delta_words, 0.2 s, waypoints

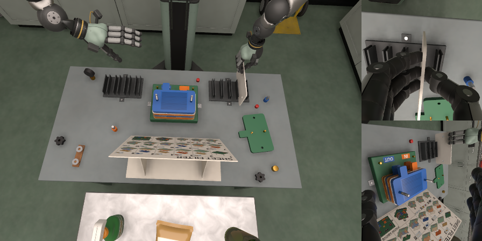R -183 583 508, 76 64 8, 64 -77 -3, 126, tips 0 -76 145, 23 74 147, 0 74 147, -23 74 147. L 316 769 580, 0 100 0, 100 0 -4, 0, tips 0 9 144, 23 -6 146, 0 -6 146, -23 -6 146. Base. Camera 906, 2 93 37, 100 -3 0

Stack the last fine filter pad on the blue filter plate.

R right 43 down 14 away 3 tipnear 1 cw 1t500500500i500500500m500499500r500499500 L up 34 tipaway 0t500470480i500516492m500519491r500517491 B500500500
